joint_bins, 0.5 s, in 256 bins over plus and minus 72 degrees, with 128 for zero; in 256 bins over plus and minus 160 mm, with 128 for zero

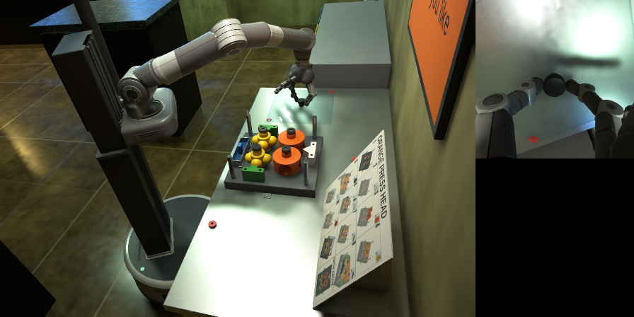R joints 18 65 51 72 -70 77 -110, 721 119 36, -3 4 -100, -55 83 4, 32, tips 0 -29 176, 30 125 157, 0 27 178, -30 125 157. Torso joints 730. Base. Camera 294 -1213 863, 5 77 -63, 97 -18 -14

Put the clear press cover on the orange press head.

128 123 129 128 130 132 125 21 128 146 120 128 118 136 128 102 115 128 118 136 128 128 128 128
